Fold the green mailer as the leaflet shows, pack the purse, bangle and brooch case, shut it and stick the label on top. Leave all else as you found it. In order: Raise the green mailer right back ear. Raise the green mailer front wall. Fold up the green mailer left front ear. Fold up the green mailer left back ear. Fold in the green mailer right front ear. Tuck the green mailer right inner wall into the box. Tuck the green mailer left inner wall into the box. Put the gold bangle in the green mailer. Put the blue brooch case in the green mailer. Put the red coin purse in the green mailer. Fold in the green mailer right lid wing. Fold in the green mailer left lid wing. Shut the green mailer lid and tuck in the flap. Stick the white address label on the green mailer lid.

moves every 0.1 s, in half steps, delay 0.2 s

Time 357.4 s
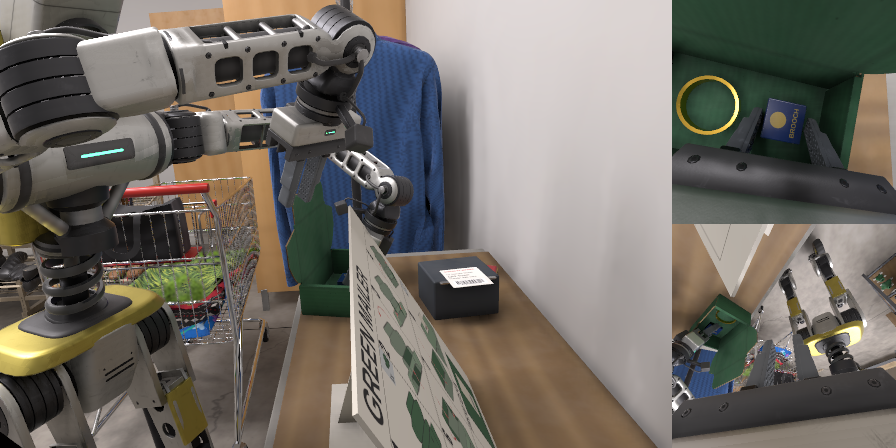C515 R482534412466588533431500427024e437495361 L500598498454588513526500596056e479517536

L500472500
L500442500
L500418500
L503412500501496499505
L514430500508480491500
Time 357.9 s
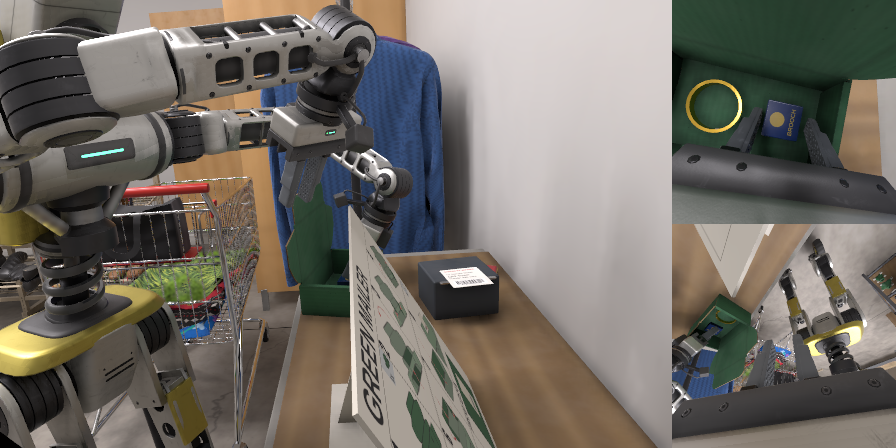C515 R482534412466588533431500427024e437495361 L500592498455588512526500597056e477516538

L527456501512462484508e492480506
L534470502515452481500e496486504
L538472501515448478505e496494504
L538474501514448480500e497496503
L540476502511448480505e496490501
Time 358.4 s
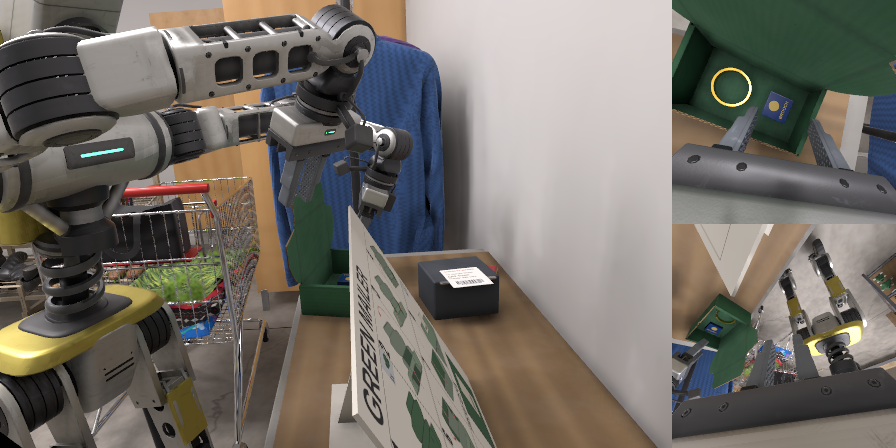C515 R482534412466588533431500427024e437495361 L505576498461592509502491600066e474511541

L542478502511448480500e500494500
L544478501510448481505e501496499
L544482501508446483500e501496499
L545486502505446483505e504496496
L547490501503446483500e504496496
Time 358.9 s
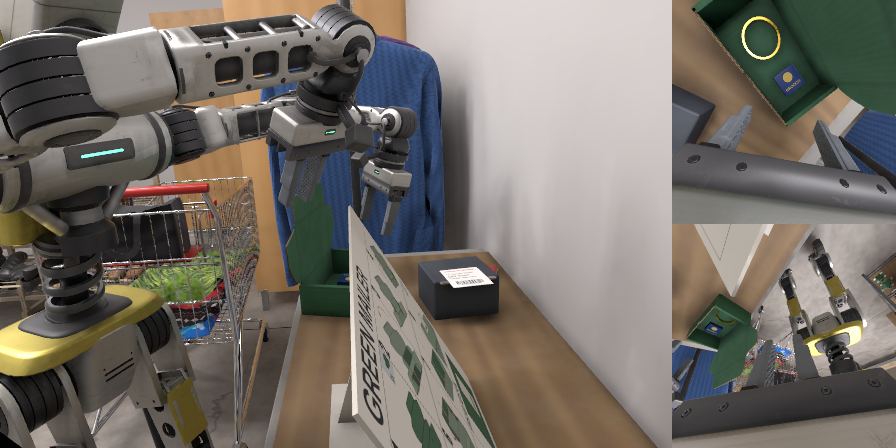C515 R482534412466588533431500427024e437494361 L515569498476597504453484587081e474510542

L548490502503446483504e504496496
L548492502501446484500e506496494
L548496502498446484505e504496496
L550500500498446484500
L548502502497446486505
